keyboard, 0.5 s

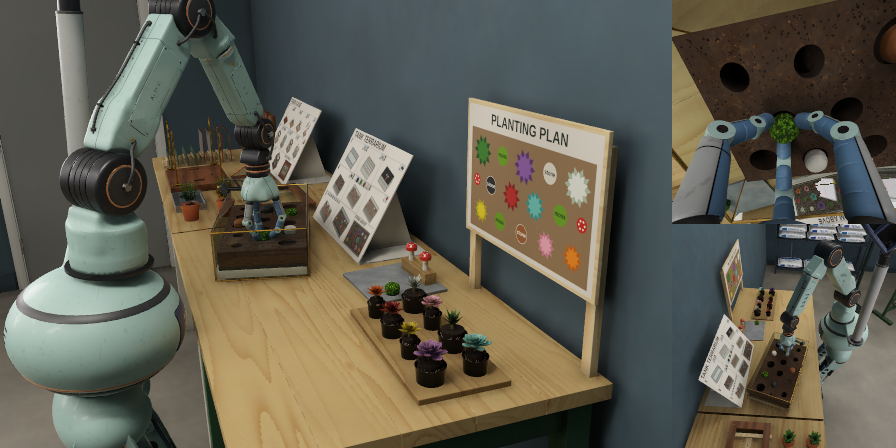R -204 537 1572, 0 100 0, 60 -1 80, 28, tips 0 -22 146, 19 11 147, -19 11 146. Base. Camera 626, -1 32 95, 100 4 0

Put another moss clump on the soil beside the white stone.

> z4 thumb 0 -12 3 index 16 8 6 middle -14 8 5
